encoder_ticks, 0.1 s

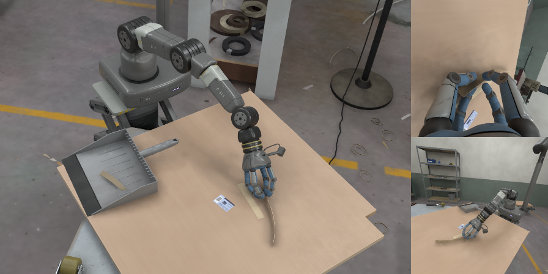R joints -8 69 43 -33 27 89, 712 42 38, 72 -15 -68, 33 -79 51, 18, tips 0 -16 123, 16 0 124, 0 15 124, -17 0 123. Torso joints 114. Camera 1468 -730 1300, -58 42 -70, 55 84 5
1957,2830,2536,1673,2351,3061,18,0,-16,123,16,0,124,0,15,124,-17,0,123,114

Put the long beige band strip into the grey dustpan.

1957,2834,2534,1671,2349,3064,8,0,-11,123,10,0,123,0,9,123,-12,0,123,114
